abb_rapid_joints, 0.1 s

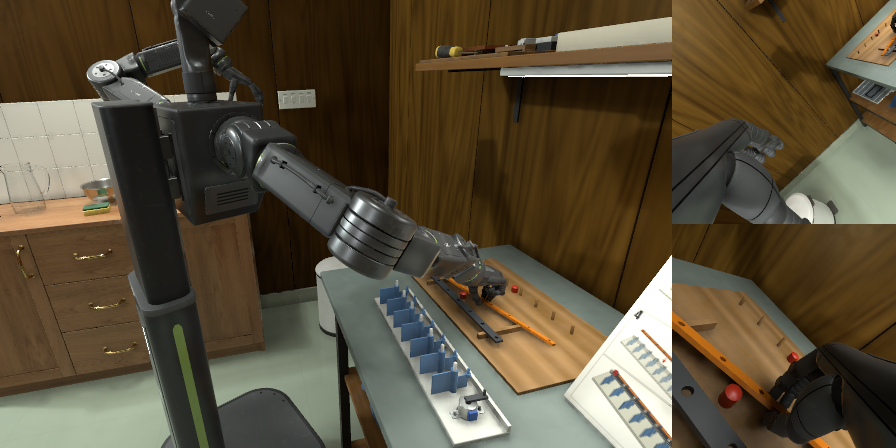R joints -1 78 -28 102 25 -24 61, 479 -439 823, 21 3 -98, 97 -10 21, 11, tips 13 27 105, 20 50 105, 6 50 105, -8 34 55, -18 33 50. L joints 56 129 -25 125 137 -69 -12, 291 360 1231, 0 0 -100, -90 43 0, 81, tips 13 10 103, 18 -89 104, 3 -90 105, -11 -90 102, -24 -88 86. Torso joints 730. Camera -208 -868 1310, 52 77 -36, 82 -58 -4
T_ROB_R: MoveAbsJ [-1.4,77.5,-28.4,102.0,24.9,-24.3,61.2], vmax, fine, tool0;
T_ROB_R: g_MoveTo 10.5;
T_ROB_R: Set_thumb [13.1,26.7,104.7];
T_ROB_R: Set_index [20.0,49.7,105.5];
T_ROB_R: Set_middle [5.5,49.9,105.3];
T_ROB_R: Set_ring [-8.3,33.8,55.3];
T_ROB_R: Set_little [-18.0,32.7,49.7];
T_ROB_L: MoveAbsJ [55.6,128.5,-25.0,124.9,136.7,-68.8,-11.7], vmax, fine, tool0;
T_ROB_L: g_MoveTo 80.6;
T_ROB_L: Set_thumb [12.7,10.4,103.3];
T_ROB_L: Set_index [17.7,-89.1,104.2];
T_ROB_L: Set_middle [3.3,-89.6,105.2];
T_ROB_L: Set_ring [-10.5,-90.1,102.1];
T_ROB_L: Set_little [-23.7,-87.9,85.7];
Set_torso [730.1];

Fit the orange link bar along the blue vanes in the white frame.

T_ROB_R: MoveAbsJ [-1.3,77.7,-28.3,102.1,25.0,-24.5,61.2], vmax, fine, tool0;
T_ROB_R: g_MoveTo 2.6;
T_ROB_R: Set_thumb [13.1,32.7,102.7];
T_ROB_R: Set_index [19.1,46.8,104.9];
T_ROB_R: Set_middle [5.5,47.9,104.3];
T_ROB_R: Set_ring [-8.3,33.8,52.3];
T_ROB_R: Set_little [-17.2,32.7,48.1];
